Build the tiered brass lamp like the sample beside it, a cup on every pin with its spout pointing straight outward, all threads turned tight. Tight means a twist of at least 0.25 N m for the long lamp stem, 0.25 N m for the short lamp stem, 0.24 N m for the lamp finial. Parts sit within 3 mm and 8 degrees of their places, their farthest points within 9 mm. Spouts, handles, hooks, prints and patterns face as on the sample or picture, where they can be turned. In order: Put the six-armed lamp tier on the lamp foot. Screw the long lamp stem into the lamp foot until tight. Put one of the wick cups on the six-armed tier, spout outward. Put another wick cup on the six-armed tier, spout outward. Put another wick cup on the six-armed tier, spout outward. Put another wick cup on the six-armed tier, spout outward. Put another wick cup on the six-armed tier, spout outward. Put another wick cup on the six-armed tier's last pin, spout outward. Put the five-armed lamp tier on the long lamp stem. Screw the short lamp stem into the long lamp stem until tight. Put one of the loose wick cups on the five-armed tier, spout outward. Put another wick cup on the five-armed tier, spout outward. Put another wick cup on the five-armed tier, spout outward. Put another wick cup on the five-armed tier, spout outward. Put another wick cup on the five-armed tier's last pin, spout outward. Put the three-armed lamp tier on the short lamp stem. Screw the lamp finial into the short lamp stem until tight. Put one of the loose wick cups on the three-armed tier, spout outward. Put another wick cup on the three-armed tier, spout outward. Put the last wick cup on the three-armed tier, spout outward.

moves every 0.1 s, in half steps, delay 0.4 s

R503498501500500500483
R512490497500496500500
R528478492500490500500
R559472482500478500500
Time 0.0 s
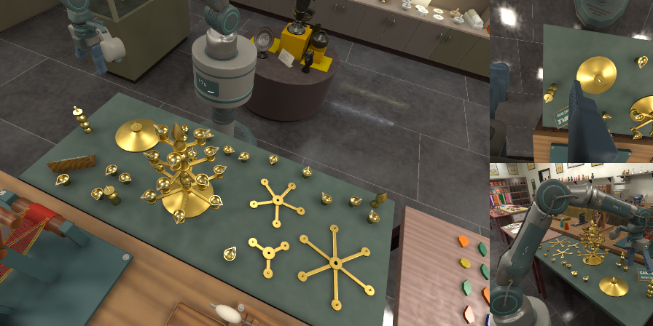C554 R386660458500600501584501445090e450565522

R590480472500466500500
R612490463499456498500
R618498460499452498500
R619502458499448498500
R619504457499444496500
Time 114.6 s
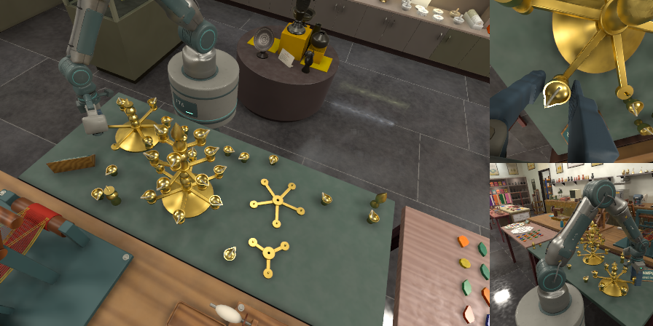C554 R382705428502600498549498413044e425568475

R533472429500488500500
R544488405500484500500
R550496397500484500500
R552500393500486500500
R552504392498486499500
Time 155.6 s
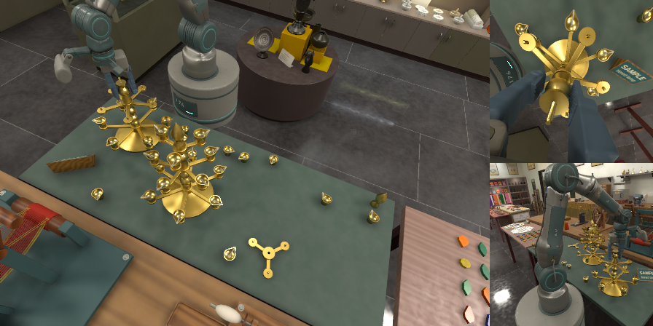C554 R406666433500600500419500442044e453550499

R522498505500378500500
R521498510500378500500
R518498514500378500500
R513498519500378500500
R510498520500376500500
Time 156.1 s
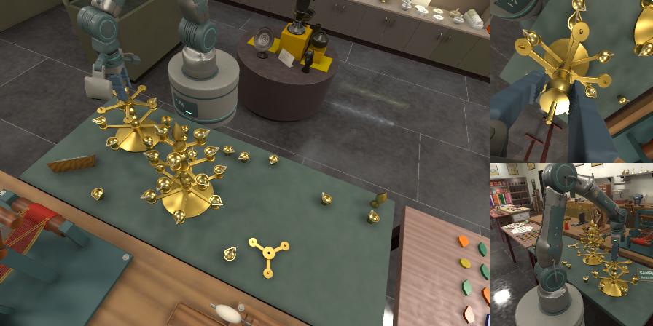C554 R411666431499600500516500401044e454550499

R506496522500376500500
R503498524502378499500
R498498524502378500500
R493498521500378500500
R488498519500376500500
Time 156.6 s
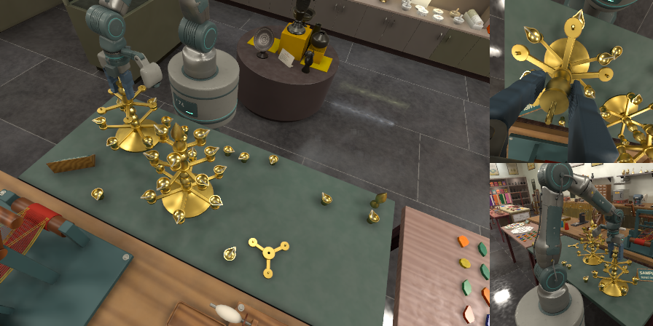C554 R415666435499600499596501471044e457549503

R484498516501376503500
R481498512500376503500
R481498507501378502500
R480498502501378502500
R480498500500380502500
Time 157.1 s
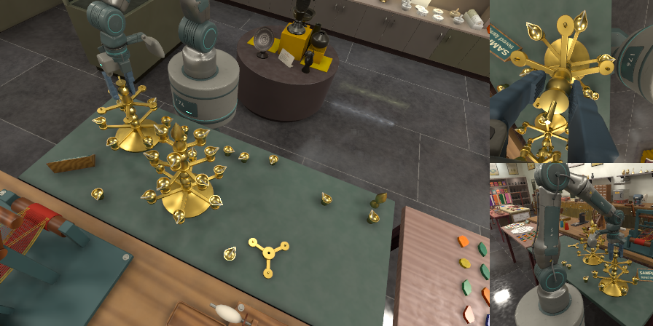C554 R414666440501600499569500573044e458548506

R484498496500396502500
R490498492499420502460
R497498494499454502460
R501498498499484502460
R501498501500498500460
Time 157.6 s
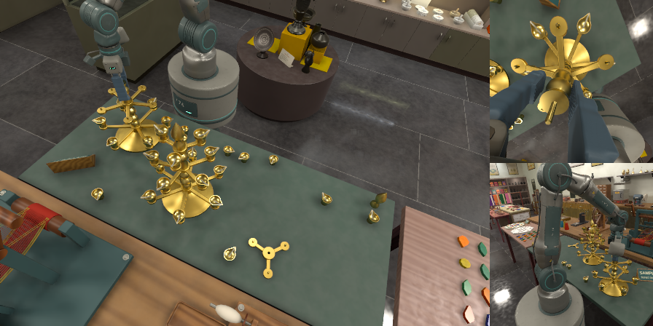C554 R409666441500600500466500594044e456549505

hold
hold
hold
hold
hold
